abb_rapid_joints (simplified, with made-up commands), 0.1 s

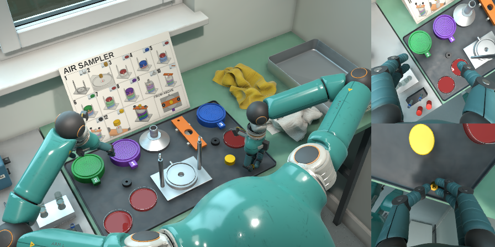R joints 95 94 -84 139 87 -72 133, 340 -276 25, -1 0 -100, 42 -91 0, 7, tips 0 -13 146, 12 12 147, -12 11 147. L joints 79 68 -25 116 -96 96 -65, 514 194 199, 35 -25 -90, -58 -81 0, 98, tips 0 58 145, 12 -57 147, -12 -57 147. Torso joints 416. Base. Camera -433 431 1222, 62 -36 -70, -52 -85 -1
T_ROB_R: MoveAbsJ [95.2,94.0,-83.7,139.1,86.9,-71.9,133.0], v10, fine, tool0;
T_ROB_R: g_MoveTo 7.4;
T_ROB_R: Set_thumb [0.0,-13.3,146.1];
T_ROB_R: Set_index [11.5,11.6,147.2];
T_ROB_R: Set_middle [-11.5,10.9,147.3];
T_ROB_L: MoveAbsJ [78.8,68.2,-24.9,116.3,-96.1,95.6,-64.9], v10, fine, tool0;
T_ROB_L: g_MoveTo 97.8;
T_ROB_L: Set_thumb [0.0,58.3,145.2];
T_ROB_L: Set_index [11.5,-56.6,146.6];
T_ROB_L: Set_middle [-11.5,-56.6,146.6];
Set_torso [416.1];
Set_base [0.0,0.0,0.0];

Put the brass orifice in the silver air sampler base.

T_ROB_R: g_MoveTo 0.0;
T_ROB_R: Set_thumb [0.0,-4.2,142.5];
T_ROB_R: Set_index [11.5,5.9,144.9];
T_ROB_R: Set_middle [-11.5,6.6,144.9];
T_ROB_L: g_MoveTo 98.1;
T_ROB_L: Set_thumb [0.0,58.5,145.1];
T_ROB_L: Set_index [11.5,-56.9,146.5];
T_ROB_L: Set_middle [-11.5,-56.9,146.5];
